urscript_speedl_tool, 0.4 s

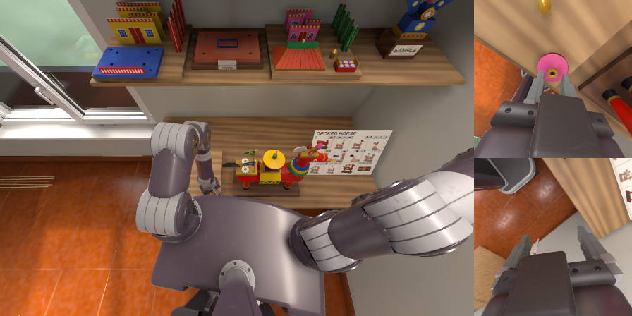R 464 752 137, 1 100 1, 51 -2 86, 94. L -140 990 298, 0 100 1, 86 -1 50, 34. Base. Camera 1073, 0 89 46, 100 0 0

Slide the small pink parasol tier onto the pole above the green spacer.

speedl(in_tool([-0.001, 0.000, 0.000, 0.00, 0.00, 0.00]), a=5) # right
rq_move(0) # right
speedl(in_tool([0.003, -0.003, 0.044, 0.00, 0.00, 0.00]), a=5) # left
rq_move(162) # left
set_base([0.000, 0.000, 0.000])
